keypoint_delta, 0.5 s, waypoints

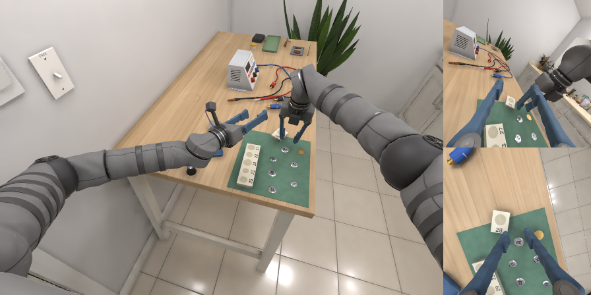R 254 559 592, 7 99 16, 91 0 -41, 34. L 109 455 585, 69 8 72, 68 -41 -61, 64. Camera 605, 0 72 69, 100 0 0

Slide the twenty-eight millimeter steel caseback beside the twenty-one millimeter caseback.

R500500500500500500500500500 L509505558488616479479547492
